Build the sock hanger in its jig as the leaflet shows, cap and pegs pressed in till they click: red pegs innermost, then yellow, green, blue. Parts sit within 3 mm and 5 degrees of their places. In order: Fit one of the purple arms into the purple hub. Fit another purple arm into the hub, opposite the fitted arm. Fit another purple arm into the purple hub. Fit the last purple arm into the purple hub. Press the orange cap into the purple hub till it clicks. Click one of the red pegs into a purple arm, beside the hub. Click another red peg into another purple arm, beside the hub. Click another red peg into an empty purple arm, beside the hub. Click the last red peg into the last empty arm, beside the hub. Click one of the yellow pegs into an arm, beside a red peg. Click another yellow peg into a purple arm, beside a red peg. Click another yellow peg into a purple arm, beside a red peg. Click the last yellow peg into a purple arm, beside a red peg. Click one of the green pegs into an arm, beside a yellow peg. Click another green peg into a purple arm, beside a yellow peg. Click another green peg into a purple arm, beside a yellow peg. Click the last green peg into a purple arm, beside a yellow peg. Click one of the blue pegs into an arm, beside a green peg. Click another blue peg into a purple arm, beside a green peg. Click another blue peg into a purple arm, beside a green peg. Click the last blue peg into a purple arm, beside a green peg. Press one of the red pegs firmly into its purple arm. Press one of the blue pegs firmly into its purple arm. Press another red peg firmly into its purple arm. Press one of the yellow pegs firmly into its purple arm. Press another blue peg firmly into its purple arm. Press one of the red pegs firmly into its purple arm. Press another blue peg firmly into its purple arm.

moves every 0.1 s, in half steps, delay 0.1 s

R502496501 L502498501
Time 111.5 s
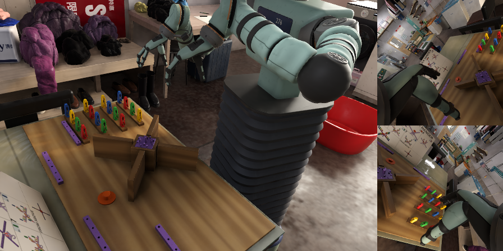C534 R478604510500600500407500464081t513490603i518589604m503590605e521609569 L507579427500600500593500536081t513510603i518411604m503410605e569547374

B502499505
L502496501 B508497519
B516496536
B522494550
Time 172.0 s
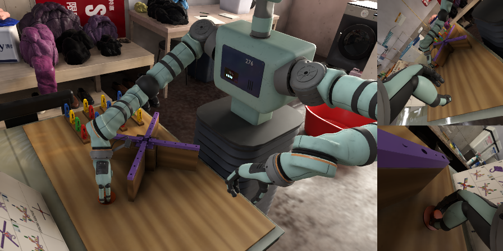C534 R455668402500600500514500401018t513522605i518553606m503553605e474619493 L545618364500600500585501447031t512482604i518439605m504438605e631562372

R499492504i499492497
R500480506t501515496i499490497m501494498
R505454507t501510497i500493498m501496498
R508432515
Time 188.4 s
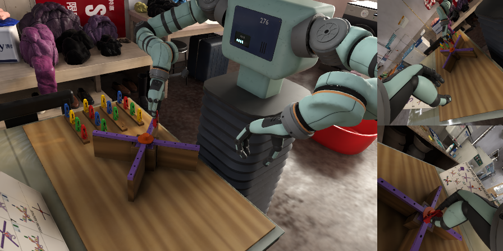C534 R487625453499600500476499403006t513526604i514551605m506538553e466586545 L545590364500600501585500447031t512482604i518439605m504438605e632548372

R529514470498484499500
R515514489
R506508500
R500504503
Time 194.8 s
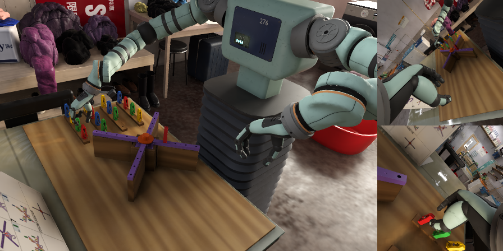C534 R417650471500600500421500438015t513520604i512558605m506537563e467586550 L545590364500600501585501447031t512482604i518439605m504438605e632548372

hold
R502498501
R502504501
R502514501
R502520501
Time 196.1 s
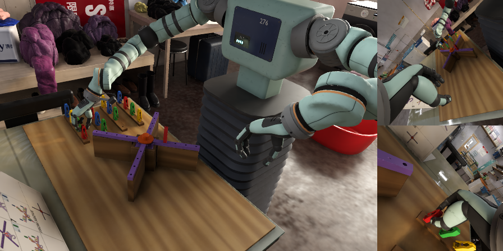C534 R417657471500600500421500438007t513525604i513553605m506537563e468590548 L545590364500600501585501447031t512482604i518439605m504438605e632548372

Rt501507498i501494498m500500497
Rt501511497i502491497
Ri501492497m500500497
Ri501491497m500500497
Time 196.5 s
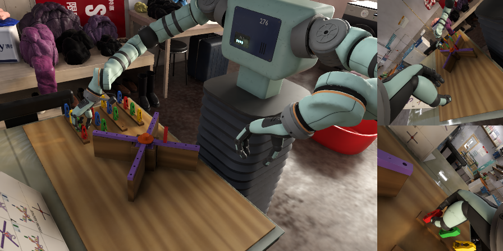C534 R417657471500600500421500438005t513526604i514551605m506537560e468590548 L545590364500600501585501447031t512482604i518439605m504438605e632548372

R503496500
Rm500500497
hold
hold
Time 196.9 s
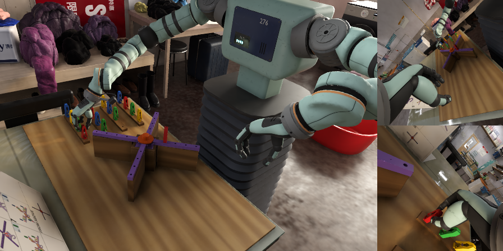C534 R417657471500600500421500438005t513526604i513551605m506537557e468590548 L545590364500600501585501447031t512482604i518439605m504438605e632548372

R502486501t500508498i501493498m500500498
R503474503m500500498
R510456498498498499500t501507498i501494498m500500498
R518440494500492500500m500501498e487470515
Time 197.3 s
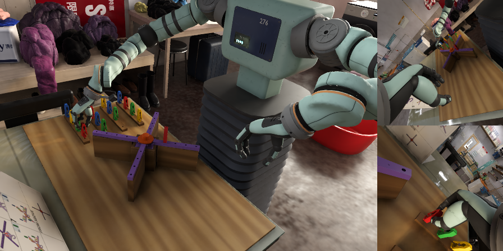C534 R418653471500600500421500438006t513526604i513552605m506537554e468589549 L545590364500600501585501447031t512482604i518439605m504438605e632548372

R536432483500482500500t501506499e486464517
R553430475500474500500i501494499e485466514
R567436468500468500500 L502498501
R574444463500464500500m500500501
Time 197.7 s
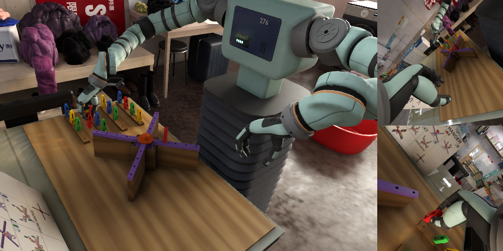C534 R427639467499600500432499427006t513526604i513552605m506538553e465582553 L545590364500600501585501447031t512482604i518439605m504438605e632548372

R578452462500460500500
R582460460498458499500t500505498
R585468460498458499500
R585474460498458499500i500494498
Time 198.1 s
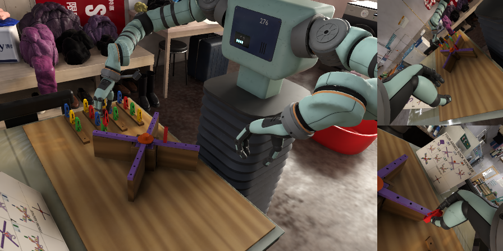C534 R444629458499600499457499410006t513526604i513552605m506538554e463578553 L545590364500600501585501447031t512482604i518439605m504438605e632548372

R578484462498462499500i500495498
R567496468500468500500
R547502480500478500500
R525508490498488499500
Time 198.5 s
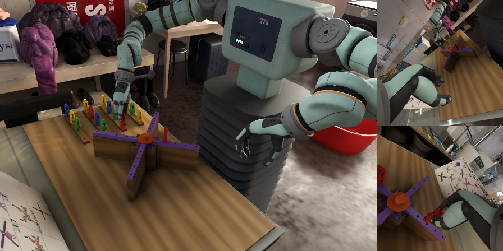C534 R460627450498600499482499402006t513526604i513552605m506538554e462578547 L545590364500600501585501447031t512482604i518439605m504438605e632548372

R511508496498494499500
R503504503
R500500503
hold
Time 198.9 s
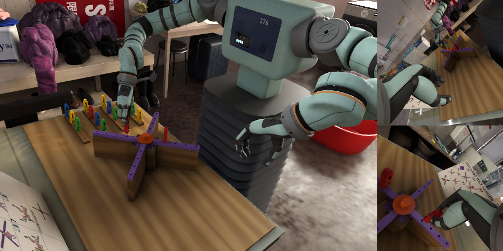C534 R462629449499600498485498401006t513526604i513552605m506538554e463579546 L545590364500600501585501447031t512482604i518439605m504438605e632548372

R502498501
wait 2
R502502504498500499500
R502506504496498499500
R500506503
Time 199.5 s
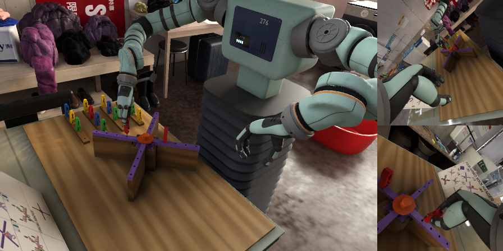C534 R462630449499600498485498401006t513526604i513552605m506538554e463580546 L545590364500600501585501447031t512482604i518439605m504438605e632548372

R500504503
R502504501
R502502501
hold
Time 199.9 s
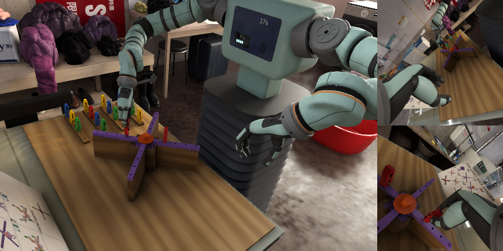C534 R462632449500600497486496401006t513526604i513552605m506538554e463581546 L545590364500600501585501447031t512482604i518439605m504438605e632548372

R500500503
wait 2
Rt501508498i501492498m500499501
R500502503498500499500t502516495i503484494
R499504504497500497500t503525490i505476489
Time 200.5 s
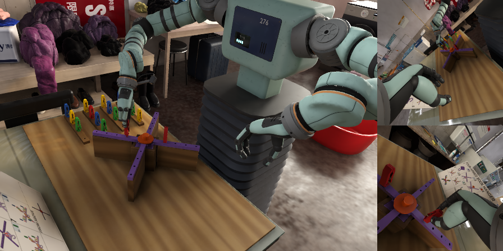C534 R462632449500600497486497401006t513526604i513552605m506538554e463581546 L545590364500600501585501447031t512482604i518439605m504438605e632548372

R499508504t503525489i505476488m500500499
R500512503t503525489i505475488
R502514501m500501499
R500516503
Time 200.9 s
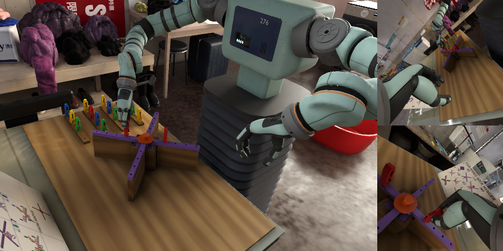C534 R462633449501600495486495401004t513528603i513551605m506537554e464582547 L545590364500600501585501447031t512482604i518439605m504438605e632548372

hold
hold
R500506503
hold
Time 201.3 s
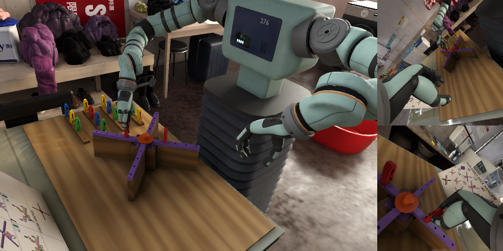C534 R462634449501600495486495401004t513528604i513551605m506538553e464583547 L545590364500600501585501447031t512482604i518439605m504438605e632548372

Rt502519493i504481492
R500504503t501506498i501493498
R500502503t500499500i498500500
R500498503t500498500i494501500
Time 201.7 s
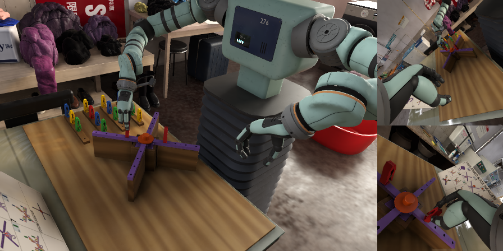C534 R462634449501600495486495401005t513528603i518552605m506538553e464583547 L545590364500600501585501447031t512482604i518439605m504438605e632548372

R500492503t501498500i498501500
R500478503t501498500i499502500
R499464504500502500500t501497500i499504499
R493454515500506500500
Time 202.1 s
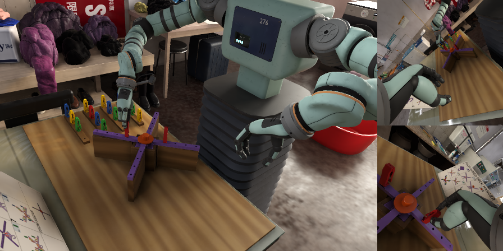C534 R462631449501600495486496401009t513524604i514554605m506538553e464581547 L545590364500600501585501447031t512482604i518439605m504438605e632548372

R481452528500510500500t500497500i499502500m500499504
R461464551501518498500t499497501i499502501m500500505
R444480571503526500500m500500505
R440496578502528501500m499500505
